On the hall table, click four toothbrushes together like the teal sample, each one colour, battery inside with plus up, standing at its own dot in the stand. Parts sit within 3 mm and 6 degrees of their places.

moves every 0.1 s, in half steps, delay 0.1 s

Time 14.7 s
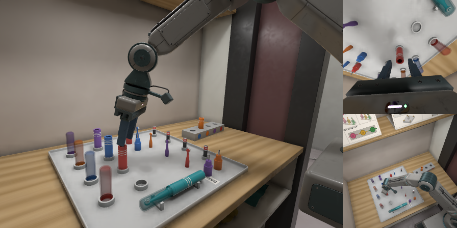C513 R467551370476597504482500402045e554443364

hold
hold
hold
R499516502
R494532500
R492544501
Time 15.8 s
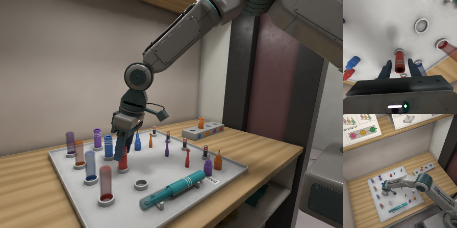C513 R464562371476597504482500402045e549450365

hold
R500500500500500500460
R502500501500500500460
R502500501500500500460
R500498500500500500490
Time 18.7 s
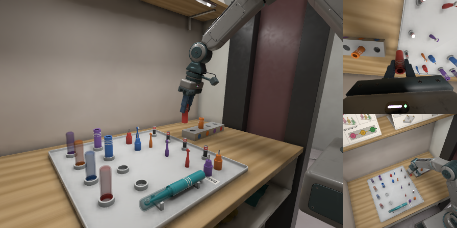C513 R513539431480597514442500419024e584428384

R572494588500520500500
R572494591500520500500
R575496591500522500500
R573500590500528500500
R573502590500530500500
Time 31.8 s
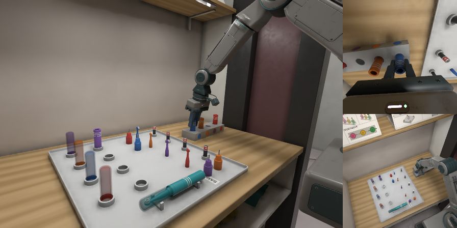C513 R526560454485597518425500434024e580441398

hold
R500504500500500500516
hold
hold
hold
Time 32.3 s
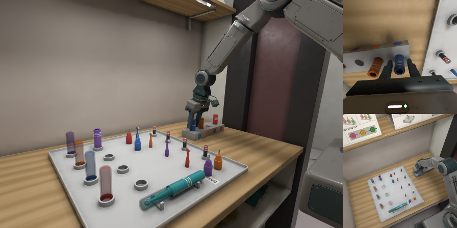C513 R526562453484597518425500434040e579442399

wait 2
R502480501
R500456500
R498432499
R490424494
R466438481500494503500
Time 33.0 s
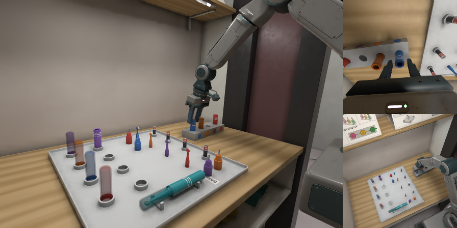C513 R526556453484597518425500434040e582438396

R438460465502490504500
R414482452503486505500
R401496446505482507504
R397504445505482507500
R397504445505482507500
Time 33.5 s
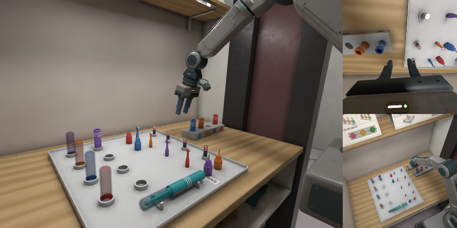C513 R509544444479596519432499427044e578436390

R398502444503482508500
R398502444505482510500
R397502445506482508500
R397504445505482507500
R398504444505484507500
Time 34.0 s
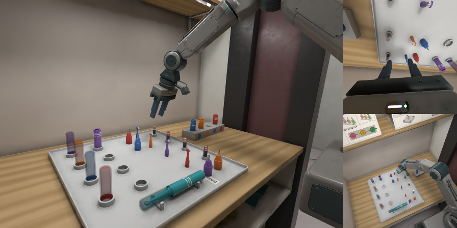C513 R482545430469593519445498417044e566442385

R400502445505484510500
R398502444505482510500
R400502445503482508500
R403504448506480508500
R410506451506480508500
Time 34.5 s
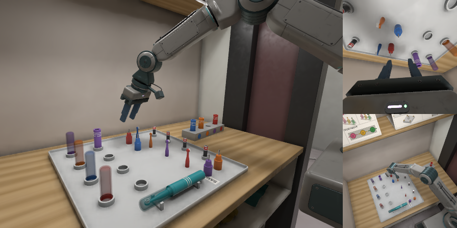C513 R458546417462591517457499410044e553453380

R423512460505486507500
R440518475
R459522489
R477522499
R492514503
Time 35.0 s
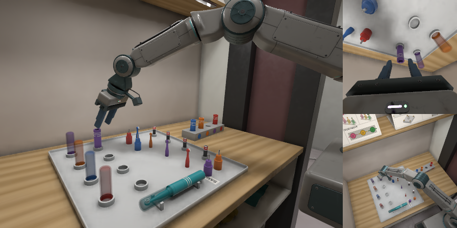C513 R437550407456588515468500405044e543467376

hold
hold
hold
hold
R495514503
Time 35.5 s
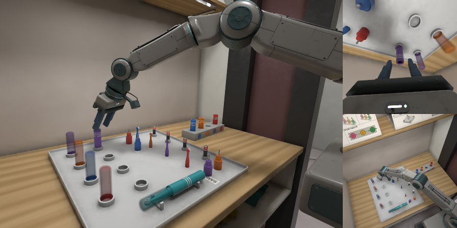C513 R436551407456588515468500405044e542469376

R488528505
R481542507
R479542506
R483534504
R487522502
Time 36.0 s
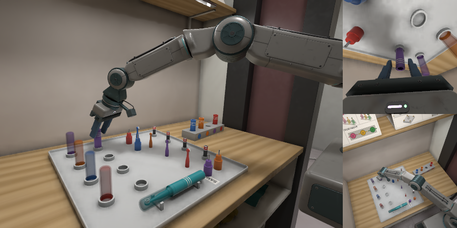C513 R432560409456588515468500405044e539478377

R493510502
hold
hold
R502500501500500500460
R500500500500500500460
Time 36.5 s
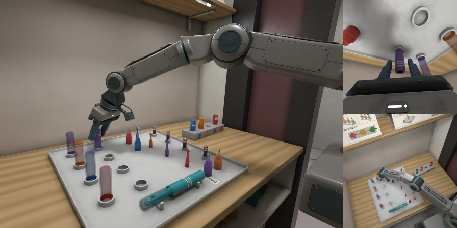C513 R431562409456588515468500405042e537483377

R500500500500500500473
hold
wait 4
R500478500
R504456501
R524434512
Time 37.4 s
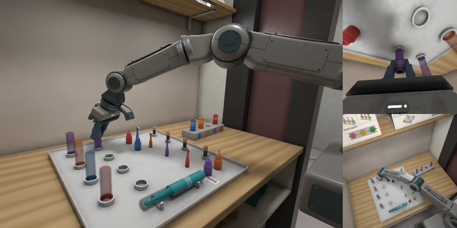C513 R430561409456588515468500405024e538482377

R546428526
R568432540
R583448548498502499500
R592462556498512499500
R595472558498524499500
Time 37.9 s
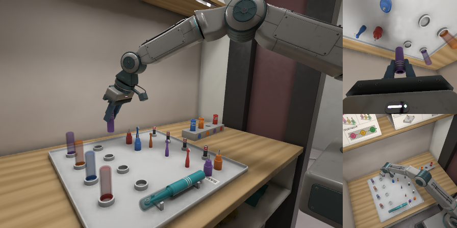C513 R443545416455588516467500406024e548461381

R598478558500528500500
R598482558500528500500
R599484559500524500500
R599486559498520499500
R599488559500518497500
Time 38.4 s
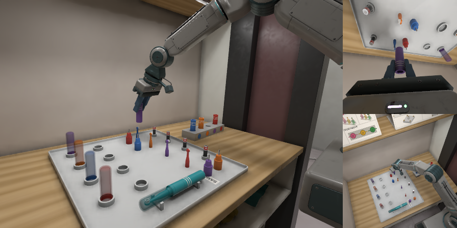C513 R469539431459588525447499415024e562444382

R599488559500518497500
R598490558500518500500
R599490559500518500500
R599490559500518500500
R599488557500518500500
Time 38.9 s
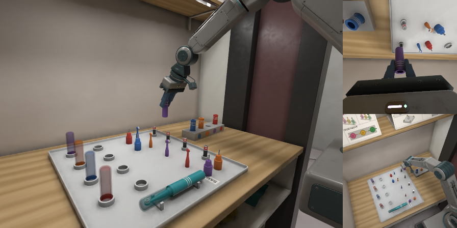C513 R495536447464588531434500425024e575435385

R599490557500520500500
R601494558498522499500
R599498559498526499500
R599502559500528500500
R598510558501524498500
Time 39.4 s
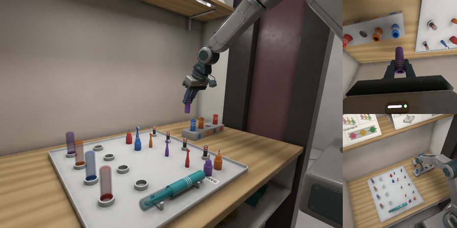C513 R521534462471589536421499439024e586430387

R595520555501518498500
R587534552500510500500
R576548544500504500500
R555556531
R531558519
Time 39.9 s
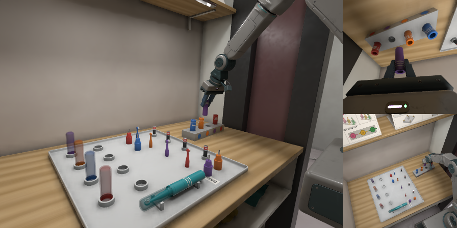C513 R542539474477588540413500450024e594431395

R512546508
R504532501
R500516500
hold
R500500500
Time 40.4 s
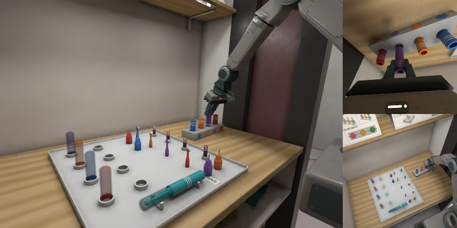C513 R549551478477588541413500451024e593436401

hold
hold
hold
R498506499
R500512497
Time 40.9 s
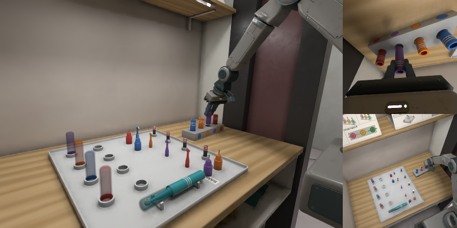C513 R548551478477588541413500451024e593436401

R501518498
R500520500
R500530500
R500536500
R500532500
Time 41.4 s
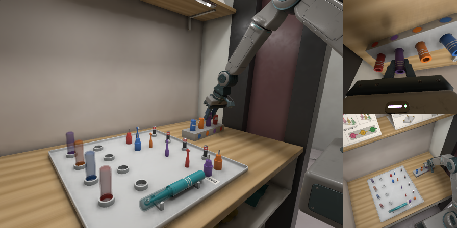C513 R548557478477588540413500451024e592438403

R500520500
hold
R500502500
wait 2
R500502500500500500516
hold
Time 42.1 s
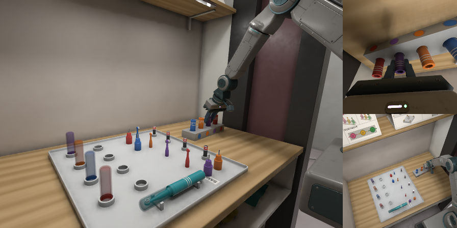C513 R548561478477588541413500451024e590441405

hold
hold
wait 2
R500480500
R500456500
R500432497
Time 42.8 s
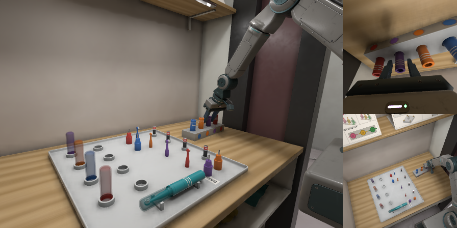C513 R548560478477588541413500451040e591440404

R499426489
R495440466497496497500
R487462439495490496492
R481486415494484495500
R478502397491478492500
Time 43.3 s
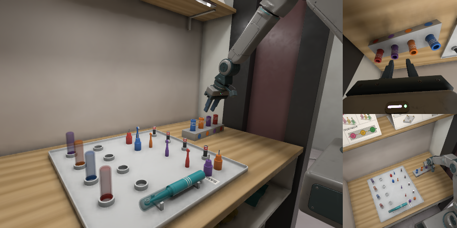C513 R547544469476589538415500447032e595430394

R478510388491476492500
R479512387492478491500
R477512385492478491500
R475512386491478492500
R476512387491478492500
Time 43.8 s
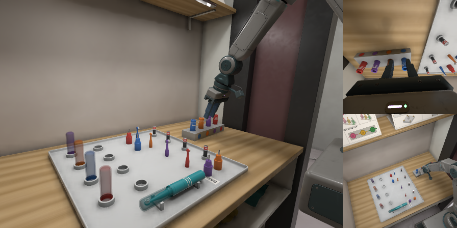C513 R541546440477594527428502431032e593424383

R479512387491480492500
R477510385491480492500
R479510387491478492500
R481512396492476491500
R482514408492476491500
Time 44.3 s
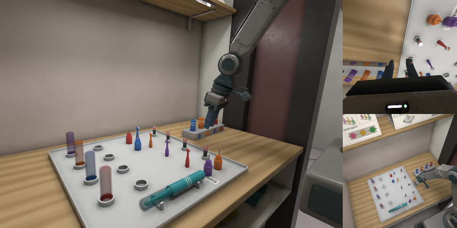C513 R535549413479596516441501419032e591421373

R482520423492484493500
R484526442
R489528467
R492526488500498500500
R497516500
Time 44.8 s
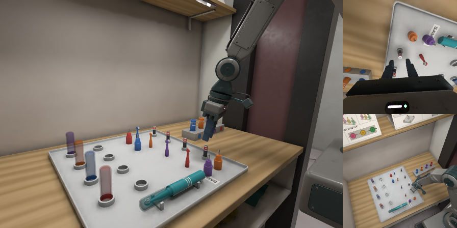C513 R531555395482598510451500413032e585422369

hold
hold
hold
hold
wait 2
R497512500
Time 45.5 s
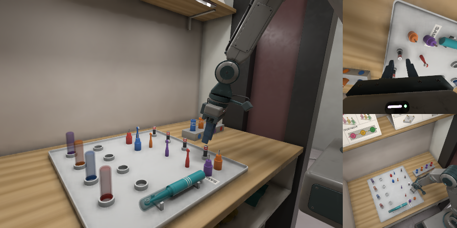C513 R531557395482598510452500412032e583423370

R497526500
R497530500
R499522502
R499512502
hold
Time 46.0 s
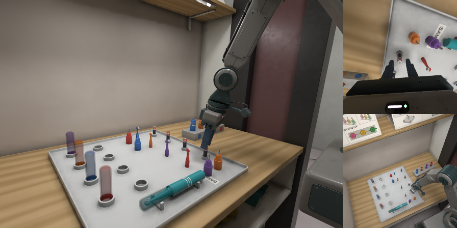C513 R530562395482598510452500412032e579426371

hold
R500498500500500500467
hold
hold
hold
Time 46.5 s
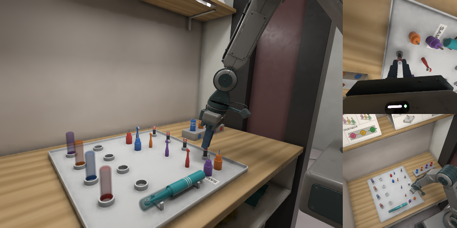C513 R530562395482598510452500412012e578426372

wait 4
R500480500
R499456504
R499438526500502500500
R498434554500506500500
R495442583500514500500e540490527
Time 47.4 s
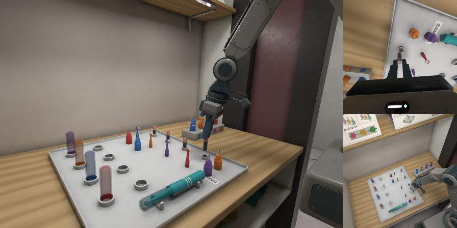C513 R529553398482598510451500413012e584423370

R493454600500520500500e522502535
R492464610500520500500
R491466611500520500500
R492468610500520500500
R492466610500518500500
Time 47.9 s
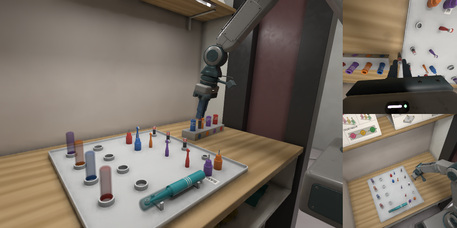C513 R528542425484598513437500422012e590423379

R494470605500520500500
R493472600502520501500
R492484583502516501500
R495498564
R497512537500504500500
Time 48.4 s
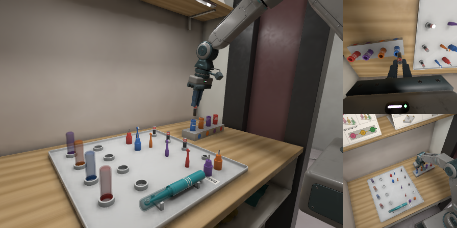C513 R526535448486598515426500433012e588429388

R498518517
R499514504
hold
hold
hold
hold
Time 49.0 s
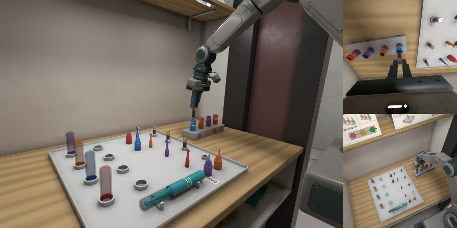C513 R526538454486598515425500434012e586432392

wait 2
R500508500
R500518500
R502522501
R502520501
R500524500
R500532500
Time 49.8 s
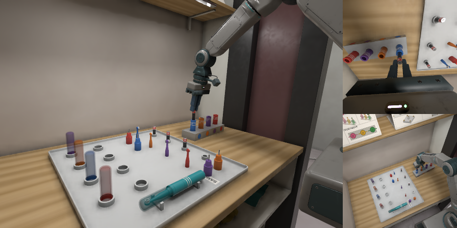C513 R526542454486598515425500434012e585434393

R500536500
R500536500
R500526500
R500516500
R500506500
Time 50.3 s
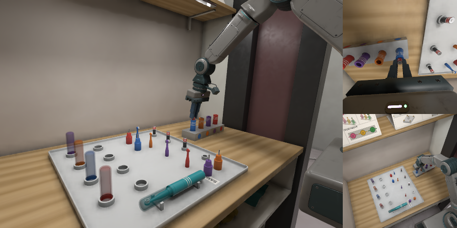C513 R526551454486598515425500434012e583437396

hold
hold
R500502500500500500517
hold
hold
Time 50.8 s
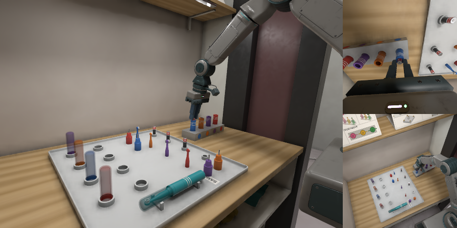C513 R526552454486598515425499434029e582438396

hold
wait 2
R500482500
R498468496
R496466480
R493480459500496500504
